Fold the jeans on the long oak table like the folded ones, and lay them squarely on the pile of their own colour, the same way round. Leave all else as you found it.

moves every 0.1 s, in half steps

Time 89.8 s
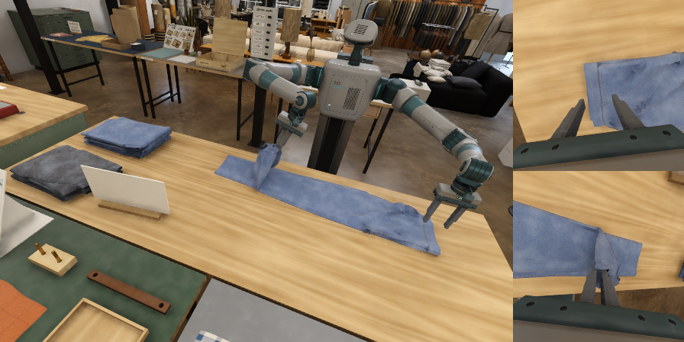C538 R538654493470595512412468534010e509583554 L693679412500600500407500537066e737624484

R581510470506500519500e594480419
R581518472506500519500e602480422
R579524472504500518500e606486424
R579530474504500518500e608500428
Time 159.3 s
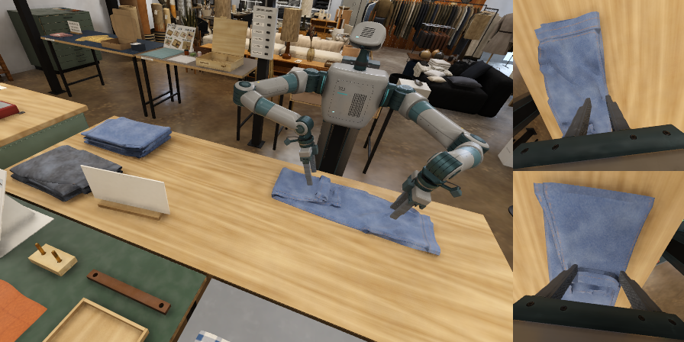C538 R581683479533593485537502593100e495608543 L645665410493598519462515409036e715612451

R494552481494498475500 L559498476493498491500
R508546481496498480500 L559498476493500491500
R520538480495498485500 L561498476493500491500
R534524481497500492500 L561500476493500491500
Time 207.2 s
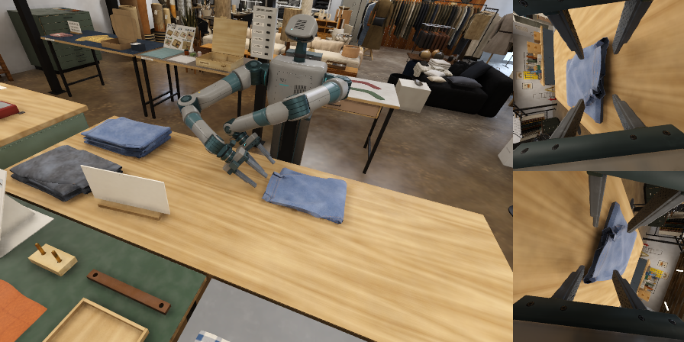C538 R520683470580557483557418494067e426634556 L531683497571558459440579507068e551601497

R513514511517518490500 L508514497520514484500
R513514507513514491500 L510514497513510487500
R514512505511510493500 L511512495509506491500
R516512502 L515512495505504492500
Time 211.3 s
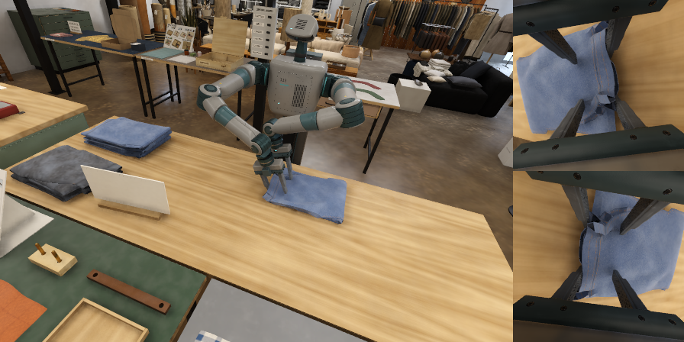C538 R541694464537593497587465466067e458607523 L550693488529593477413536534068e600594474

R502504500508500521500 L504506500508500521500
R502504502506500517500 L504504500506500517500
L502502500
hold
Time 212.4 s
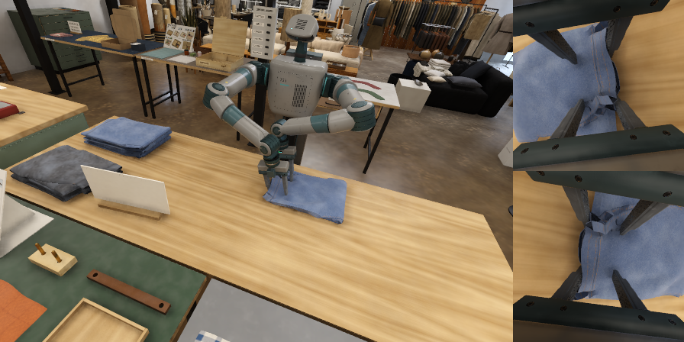C538 R541695464527596501590475465067e465604520 L551695488519596481410525535068e610595472

R500502502500500502500 L500500502500500502500
R500504502 L500504502
R502508502502500504500 L500504502502500504500
R502510502501500506500 L502504502501500506500
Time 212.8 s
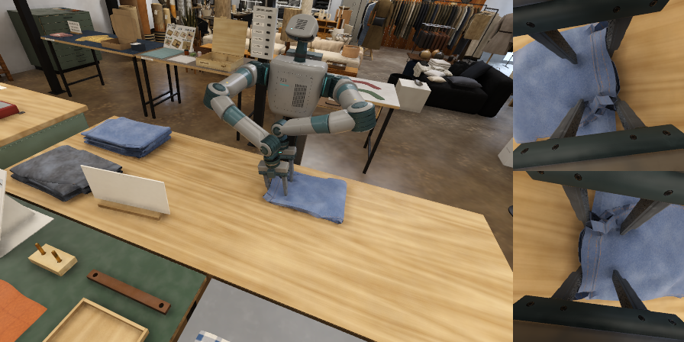C538 R541696464525597501591477465067e465604519 L550695488518597482409523536068e610596472

R504510502
R504508502 L502502502502500504500
R502506502
R502504502 L500502500
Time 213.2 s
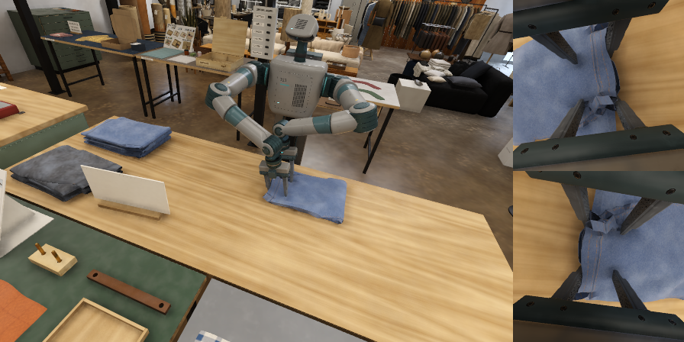C538 R541696464523597502591479465067e467604518 L551696488516597482409521536068e612596472

R502502502 L500502500
hold
hold
L502502502
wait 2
R504502502500500498497 L502500500500500500497
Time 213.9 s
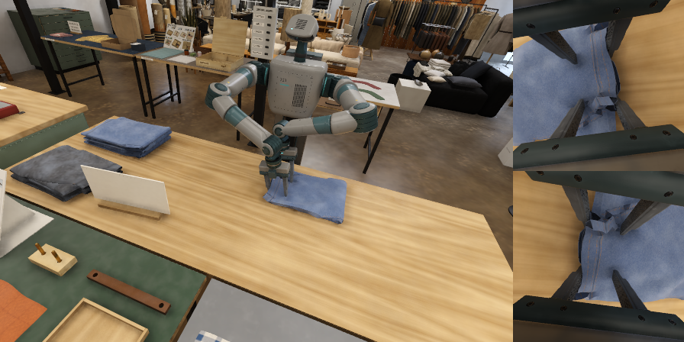C538 R541696464523597502591479465067e467604518 L551696488516597482409521536068e612596471

R506502501 L504502500498500498500
R508502501498500496497 L504502498498500498497
R506502501498500496500 L506502499498500498500
R506502501498500496497 L506500499498500498497
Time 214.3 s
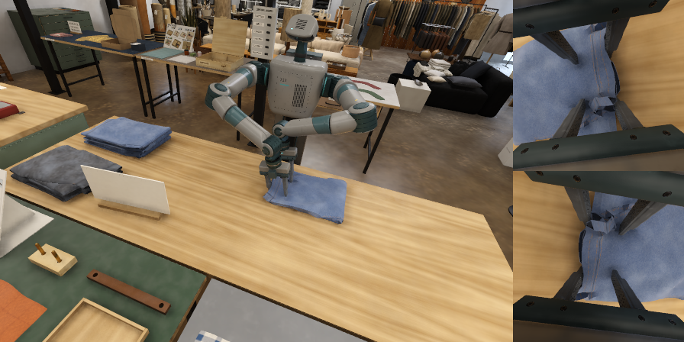C538 R541696464524597501591478465063e467604519 L551696488517597482409522536063e612596472

R508502499498500496500 L506500499498500496500
R508502499498500496497 L506502499498500496497
R508502499499500494500 L506502499
R506500501499500494497 L506502499498500496497
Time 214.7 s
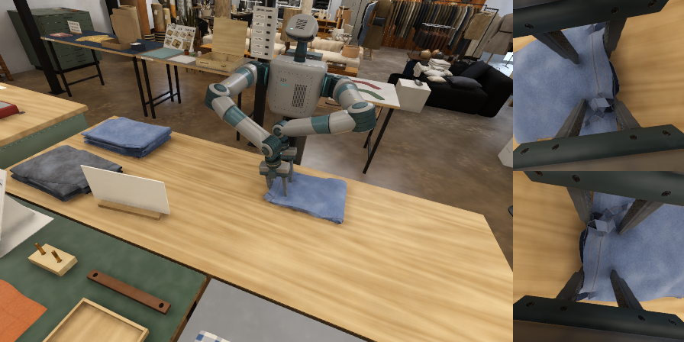C538 R542696463526597501590476465058e466605519 L552696488519596481410525535058e611596472

R508502499499500494500 L508502499
R508502499497500494497 L508500499498500496497
R510502499 L508502499498500496500
R510500499497500494497 L508502499498500496497
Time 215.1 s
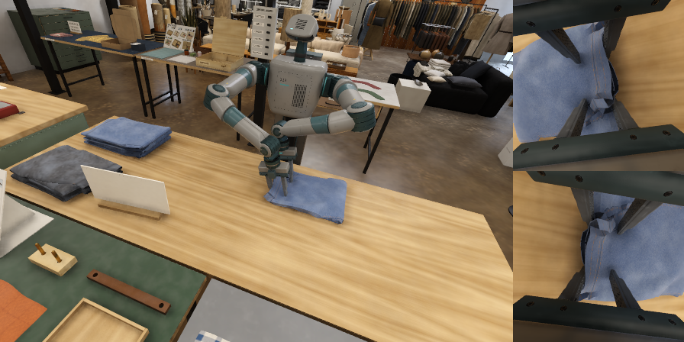C538 R542696463528596500590474464054e465606519 L552696488521596480410527535053e610596472

L508502499499500494500
R510500499497500494497 L508500499499500494497
R508500499497500494500 L508502497497500494500
R508500499497500492497 L508502497497500494497
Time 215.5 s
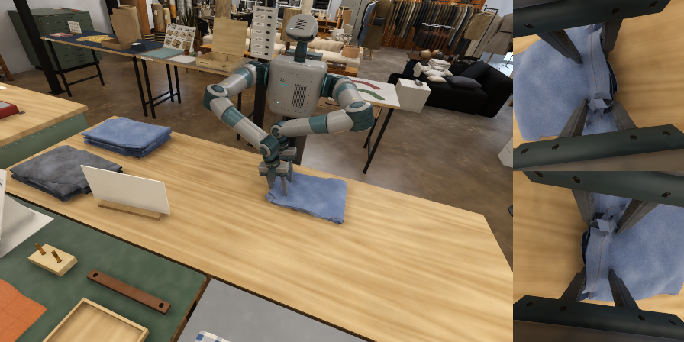C538 R543696463530595499589471465049e464606520 L553696487523595479411529535050e608596472

R508500499497500492500 L508502497497500494500
R508500499497500492497 L508500499497500494497
R510502499497500492500 L510502497497500492500
R508500499497500492497 L510500499497500492497
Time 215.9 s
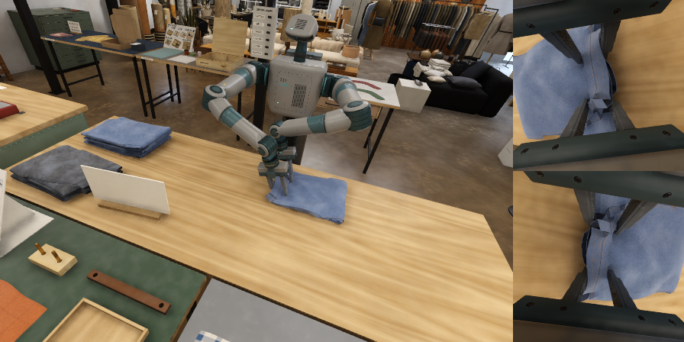C538 R544695463534594497588467465045e462608521 L553696487526594478412533535046e606595472

R510500499497500492500 L510502499497500492500
R508500499497500490497 L508502499497500492497
R510500499495500489500 L510502499497498490500
R508500499495500487497 L510500497495498487497
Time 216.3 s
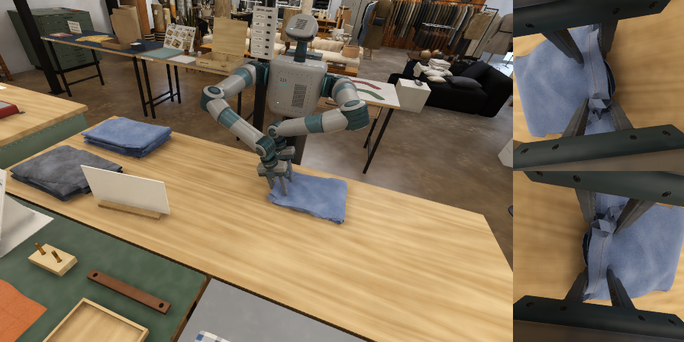C538 R544695462538592496586463466041e460609522 L554695487530592477414537534043e603595473

R510500499495500487500 L510502497495500487500
R510500499495500487497 L510502497495500487497
R510502497495500487500 L510502497495500487500
R508500499495500487497 L510500499495500487497
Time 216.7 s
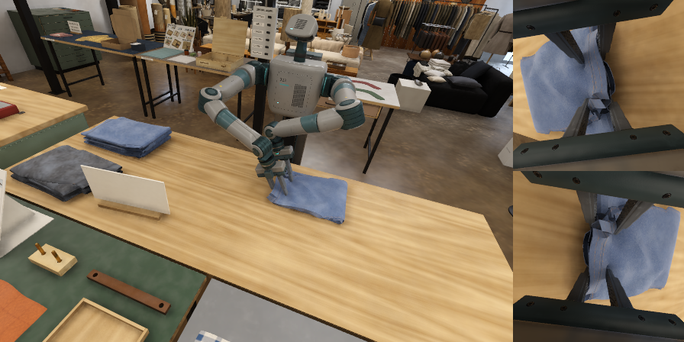C538 R545695462544590494584457466037e457612523 L555695487536590475416543533039e599595474

R508500499495498487500 L508502499495500489500
R508500499497498492497 L508502499497500492497
L508502499
R506500499498500498497 L506502499498500498497
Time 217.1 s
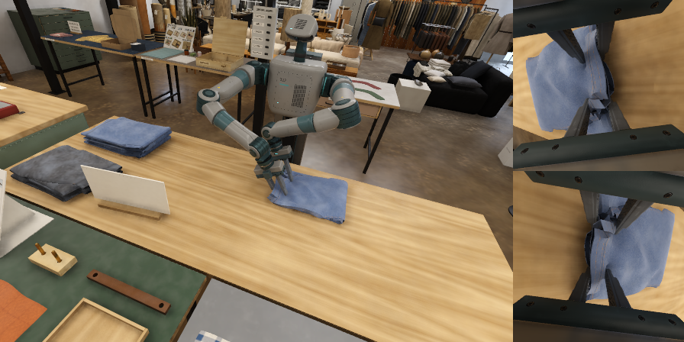C538 R545695462548587493582452468033e455614525 L555695486540587473418548532036e596595474

hold
R506500501498500498497 L506502501498500500497
hold
R504500500500500500497
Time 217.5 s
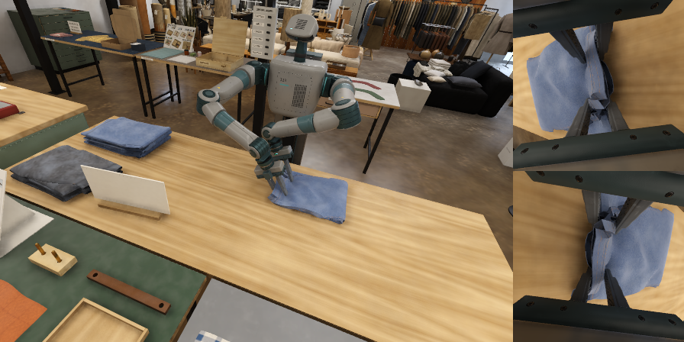C538 R546695462549587492581452468029e455614525 L555695486541587472418548531033e596595474

hold
R502500502500500500497
hold
hold
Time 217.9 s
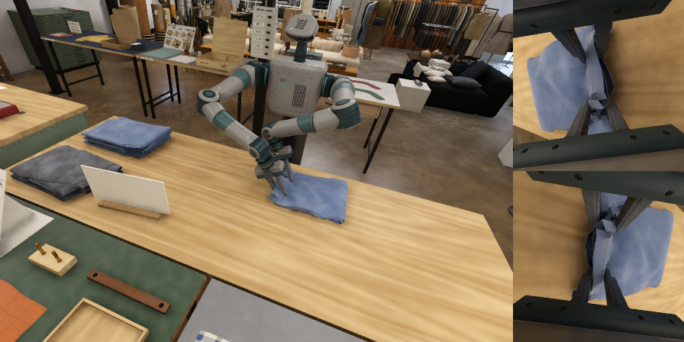C538 R546695462549587492582452468027e455615525 L555695486541587472418548531033e596595474

hold
hold
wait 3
R504500500500502500490 L504504500500500498490
R506502499500502500490 L506506501500500498490
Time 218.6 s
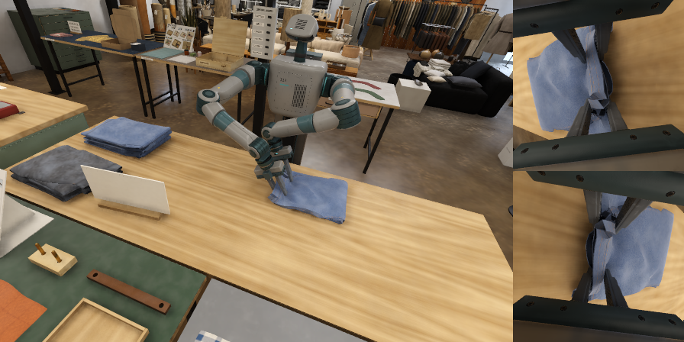C538 R546695462549587492581451468021e455615525 L556695486541587472418549531026e596595474

R506502499500500500490 L506508501502500500490
R506504499500500500490 L506508501502500500490
R504506500500500500491 L504510500502500502490
R504506500498500500491 L504510502502500502490
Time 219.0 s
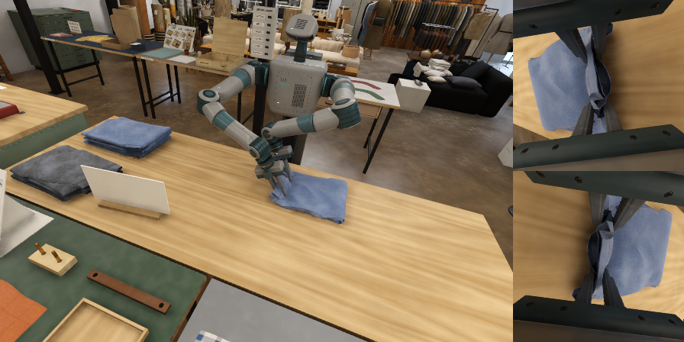C538 R546695462549587492581451468019e455615525 L556695486542586472419549531021e596595474

R504506500498500500491 L504510502502500502490
L504510502502500500490
L502510502502500500490
hold
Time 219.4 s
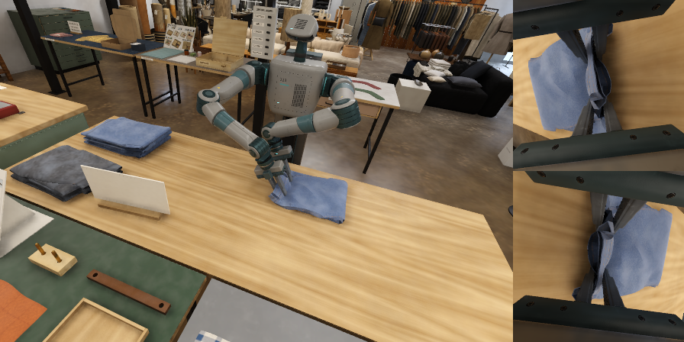C538 R546695462549587492581451468018e455615525 L556695486542586472419549531020e595595475

hold
L504510502
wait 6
R504498498 L504504502
R506490499 L506496501
R510478497 L508484499
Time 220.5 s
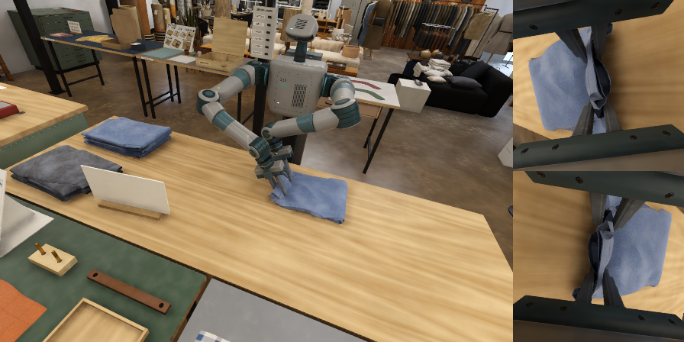C538 R546695462549587492581451468018e455615525 L556694486542586472419549531020e596595475

R512466497 L512470499
R512454497 L512456499
R512446497500500500492 L514448499
R512444497500500500492 L512446499
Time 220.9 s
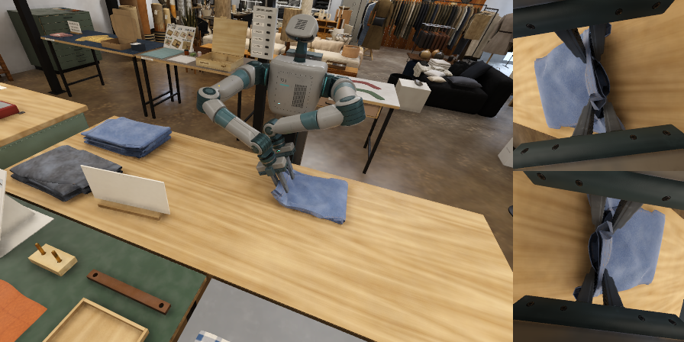C538 R548688461549587492581451468015e456611524 L558689485541587472418548532019e599591474

R512444497500500500492 L514446499
R514444497 L512446497
R514444497 L512444497
R514442497 L512444497
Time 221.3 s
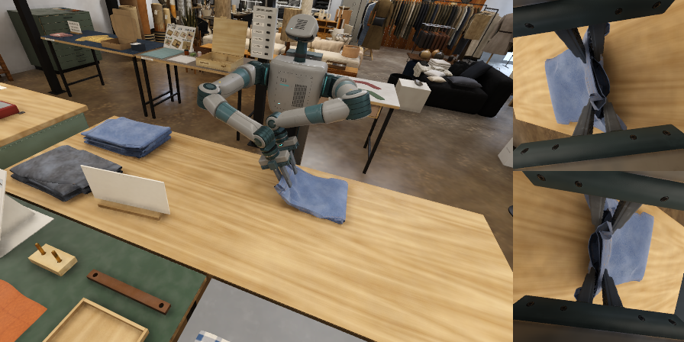C538 R550680460549587492581451468014e457606524 L560680484541587472418548532019e603584474

R512444497500500500493 L512444497
R512448497500498500493 L512448499
R510452497500498500493 L510452499
R508460499 L508460501
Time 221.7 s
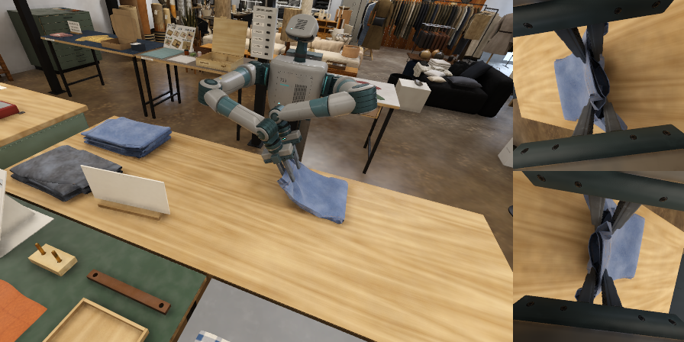C538 R552671460549587492581451468013e458601523 L562672484541587472418548532019e607579475

R506468501498500500500 L506468501
hold
R502488502 L502488502
hold
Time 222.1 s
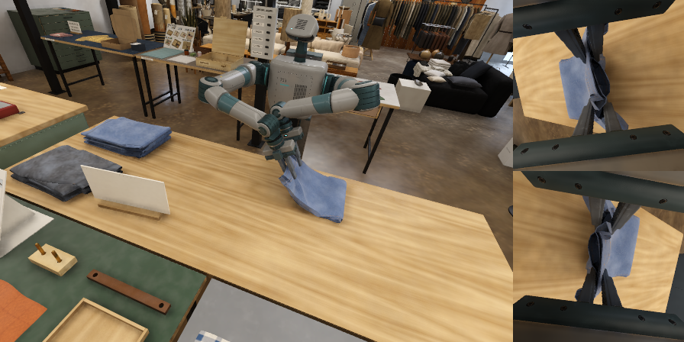C538 R553667459549587492581451468013e458599523 L563668483541587473419549532019e608576475

hold
R500498502
hold
R500492502 L500492504
R502484500 L502484502500500498500e498488504
R506470499 L506470501
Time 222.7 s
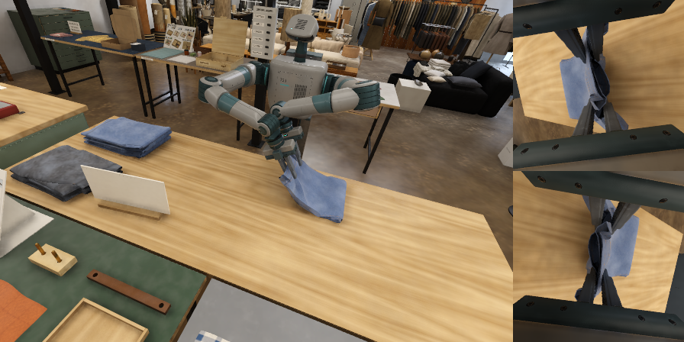C538 R553667459549587492581451468013e458598523 L563668483541587472419549532019e608576476

R510458499500500498500 L510454499
R514444497 L514442499500500498500
R516434498498500498500 L516432498498500496500
R518428496498500498500 L516426498
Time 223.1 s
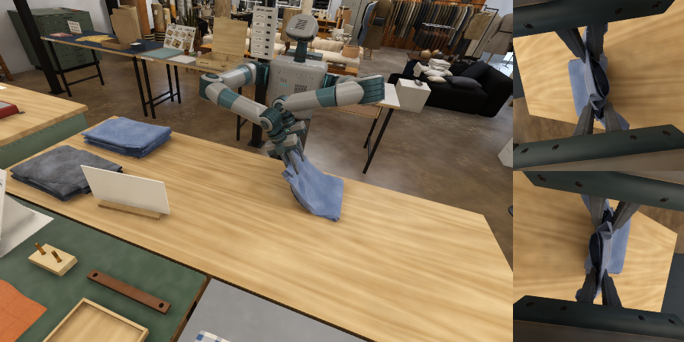C538 R555659458550586492581450468013e460594522 L565659482542587473419549532019e612570477

R517426496498500498500 L516424498498500496500e516446520
R517426496 L516422498498500496500e513430527
R517426496498500496500 L517422496e513426531
R516428498 L516424498498500496500e511438529
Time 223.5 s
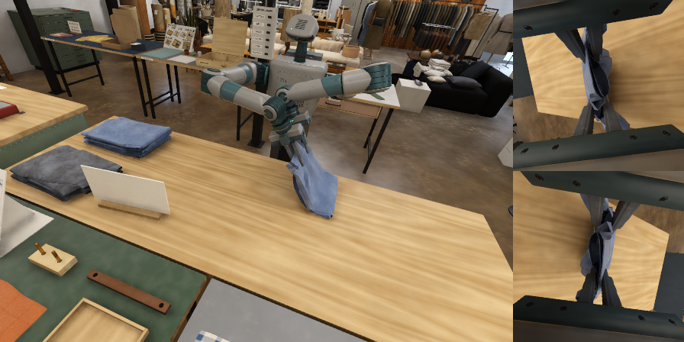C538 R558647457551585491580449468013e462588522 L567647481543586472420551532019e615559481

R517432496 L514430497498500496500e516452524
R514442497498500498500 L512438497e512464519
R512454497 L510448499498500496500e506466519
R508468499 L508462501e500472516
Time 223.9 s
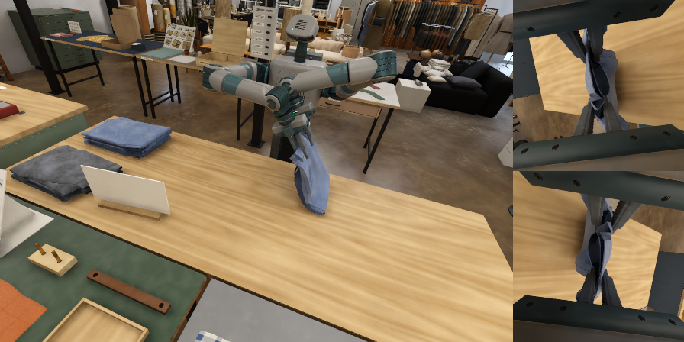C538 R560637456552585491579448468013e464584522 L570637480544585472421552531019e618552485

R504480502 Le497482512
hold
hold
hold
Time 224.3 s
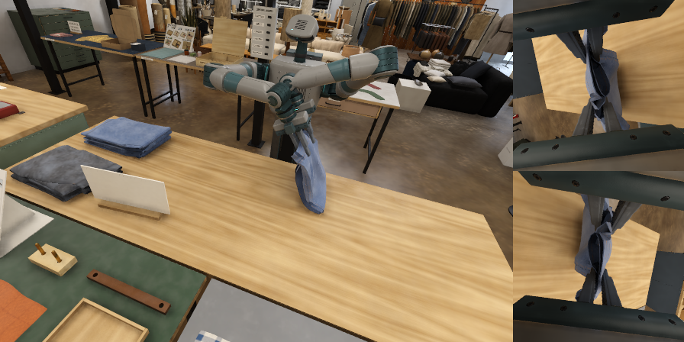C538 R561635456553584491579447468013e465583522 L570635480545585471421553531019e618549486

R500498502
hold
L498494504
L497492506
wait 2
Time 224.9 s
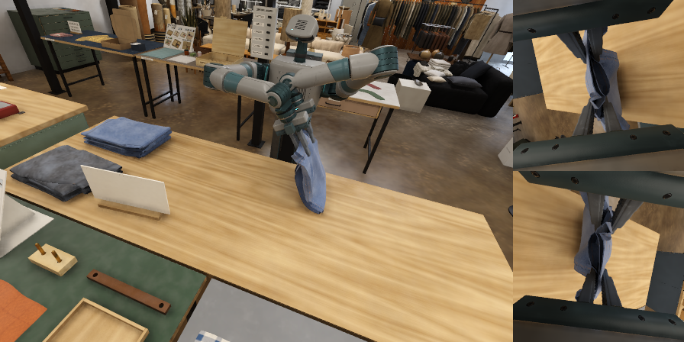C538 R561635456553584491579447469013e465583522 L570635480545585471421553531019e618549486

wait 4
R504492500 L504490502
R508484499 L510482499
R517474496498498498500 L518472498498500498500
R523466494 L525464494498500496500
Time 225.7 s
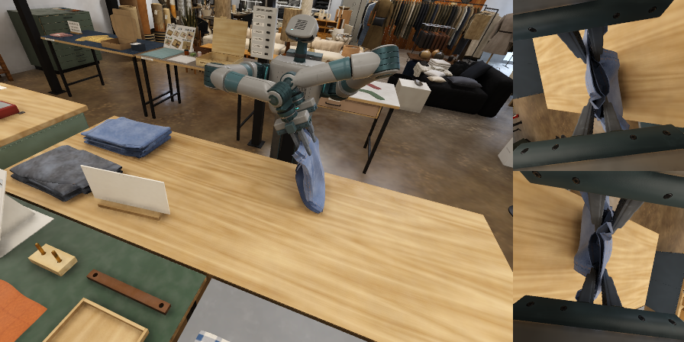C538 R562633456553584491579447469013e466582521 L571633480545584471421553531019e620548487

R529458493496500498500 L529458493e520468520
R533454491496500498500 L531452491498500496500e521454530
R533450491 L533448491498500496500e523454532
R535450491498500496500 L535448491498500496500e528466525
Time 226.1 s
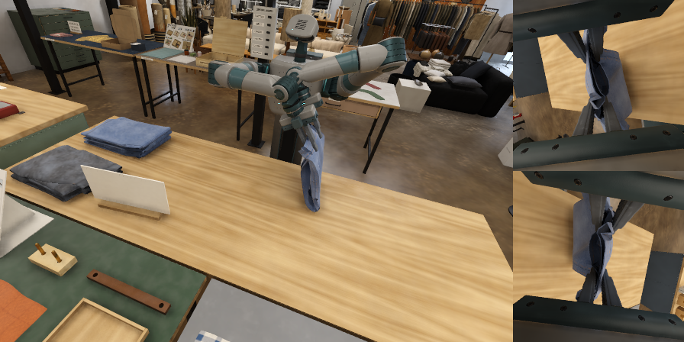C538 R567626454554584490578446470013e471579520 L576626478546584471422554531019e625542491

R535450491 L535448491496500496500
R533450489496500496500 L533448489497500494500
R533448489 L533446491e524470526
R531446491496500496500 L533446491e519460536
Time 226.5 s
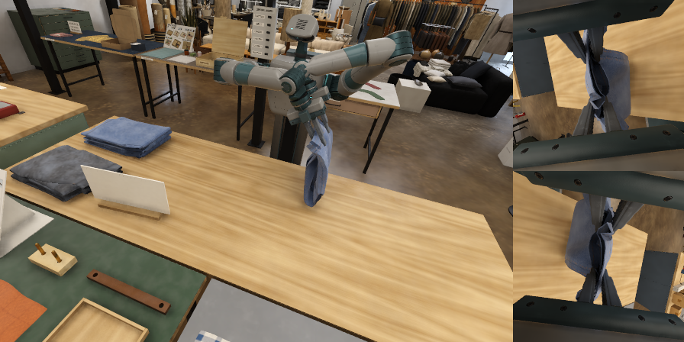C538 R572620452555583490577444470013e476576519 L581620476548583470423556530019e631537494

R531446493 L531444493496500496500e521460536
R531446493496500496500 L531444493497500494500e519472528
R531448493 L529444493e520482520
R531448491496500496500 L529444491499500494500e522486518
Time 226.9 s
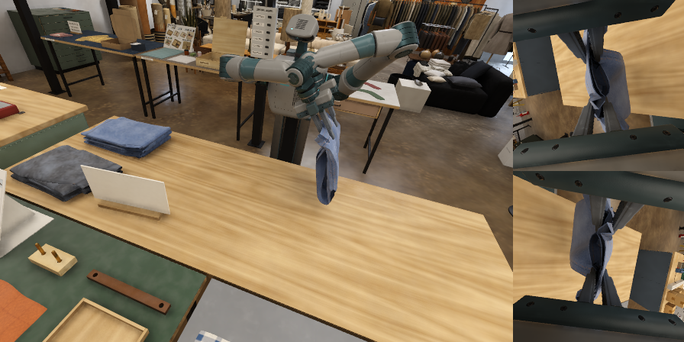C538 R578610450557581489576442471013e483572518 L588610474550581469424558530019e636532500

R529446491 L529444491e520486518
R529446493498500496500 L529444493497500494500e515476528
R529446493498500496500 L529444493497500494500e510466537
R529448493497500494500 L529444495497500494500e511468535
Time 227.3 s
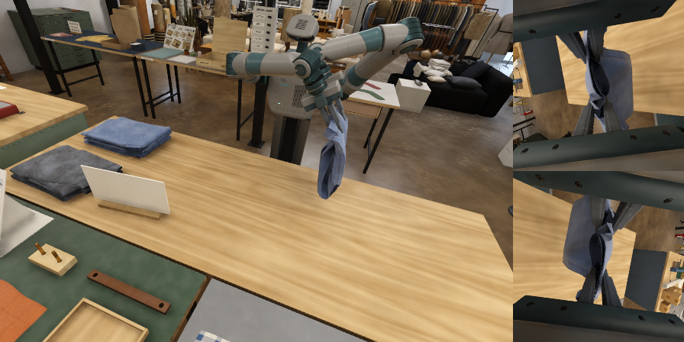C538 R584602448559580488575441471013e489568518 L593602471551580469425559530019e640528505

R527448493 L525446494e511478527
R525454494 L523450494496500496500e512488517
R520462496498500498500 L519458494e509492511
R516470498498500498500 L514466497498500496500e503494506
